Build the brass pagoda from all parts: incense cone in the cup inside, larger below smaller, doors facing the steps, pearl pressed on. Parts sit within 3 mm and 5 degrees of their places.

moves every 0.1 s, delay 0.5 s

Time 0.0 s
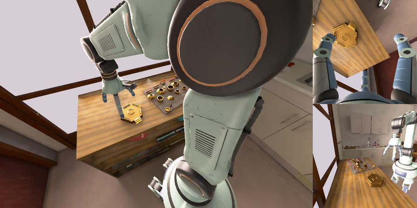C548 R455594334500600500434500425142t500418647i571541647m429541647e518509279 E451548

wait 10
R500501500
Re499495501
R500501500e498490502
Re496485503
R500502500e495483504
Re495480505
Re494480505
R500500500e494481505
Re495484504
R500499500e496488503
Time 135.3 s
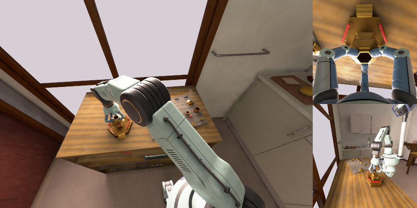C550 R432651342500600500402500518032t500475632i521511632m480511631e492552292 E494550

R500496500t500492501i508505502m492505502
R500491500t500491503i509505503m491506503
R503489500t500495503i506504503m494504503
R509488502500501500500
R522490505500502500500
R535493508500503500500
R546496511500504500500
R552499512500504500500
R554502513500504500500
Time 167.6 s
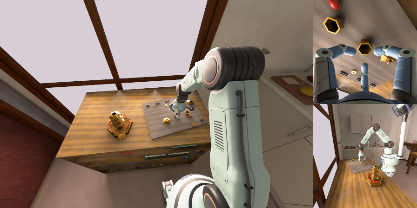C550 R540665362500600500410500456045t500469632i527515632m474515632e544536306 E494550

hold
R500501499
R500502498
R500506498
R500509498
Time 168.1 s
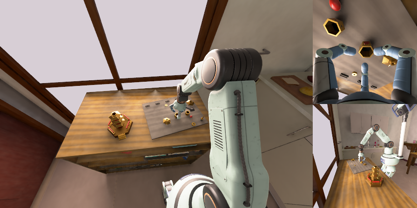C550 R541667362500600500410500456045t500469632i527515632m474515632e545538307 E494550

R500510498
R500510499
R500509499
R500506500
R500503500
hold
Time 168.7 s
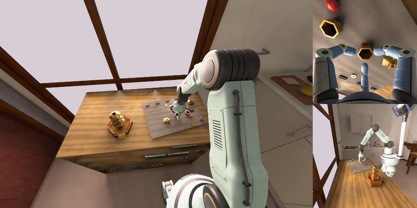C550 R541670361500600501410500456045t500469632i527515632m474515632e544539308 E494550

hold
Rt500503500i496498500m504498500
hold
Ri496498500
Rt500505500i496498500m504498500
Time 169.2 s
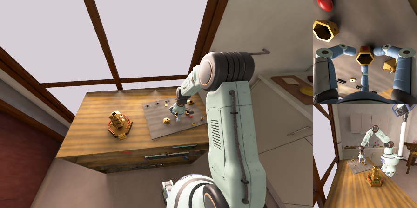C550 R541673361500600501410500456045t500469632i527515632m474515632e544541310 E494550

Ri496498500m504498500
Rt500504500i496498500
Rt500499500i500499500m501500500
Rt500501499i496497498m504498498
Rt500505497i492495495m508495495
Rt500507496i490495494m510494494
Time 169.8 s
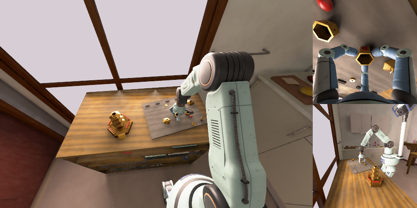C550 R541673361500600501410500456034t500475632i522513632m479512632e544541310 E494550

Rm509495495
R497495499t500506497
R492489498500501500500
R480485496500504500500
R467482494500506500500
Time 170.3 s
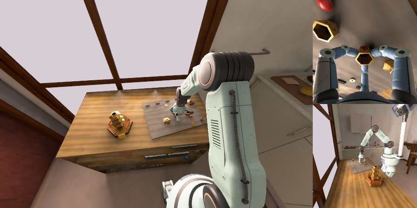C550 R541673361500600501410500456032t500475632i521511632m480511632e544541310 E494550

R456480492500507500500
R451479490500508500500
R449478490500508500500
R449477490499508500500
R449476491499508500500
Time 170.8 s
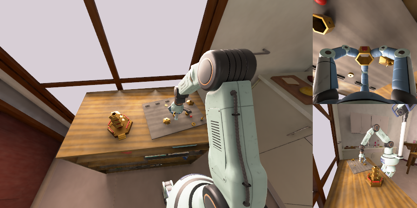C550 R532667360500600501408500461031t500475632i520512632m480511632e540537306 E494550

R448476490500509501500
R449477490500509501500
R448476490500508501500
R448477490500508500500
R449478490500509500500
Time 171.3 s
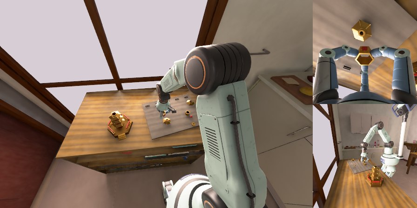C550 R505655354501600500403501475031t500475632i520512632m480511632e528532297 E494550

R449479490499509501500
R448479490499508501500
R449481490500508501500
R449483490500508501500
R450486490500508500500
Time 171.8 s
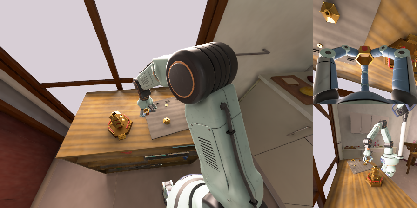C550 R480644350501600501401501490031t500475632i520512632m480511632e520530292 E494550

R450489491500508500500
R454494492500508501500
R462497493500507501500
R475500495
R487502497500502501500
